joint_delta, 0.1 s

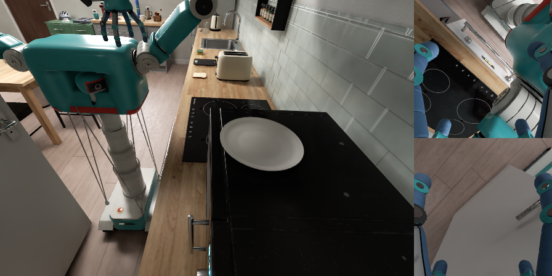R joints 1 127 1 77 -54 99 81, 326 -600 1258, 0 0 -100, 0 100 0, 126, tips 0 -73 123, 72 0 123, 0 72 123, -72 0 123. L joints 157 85 -91 122 -25 106 -14, 171 241 1354, 0 2 -100, 1 -100 -2, 116, tips 0 65 124, 65 0 124, 0 -65 124, -65 0 124. Torso joints 504. Camera 871 514 1510, -77 2 -64, -1 100 4

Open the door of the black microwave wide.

R501500500499500501500500 L447487496520440475503484t500492500i489500500m500511500r511500500
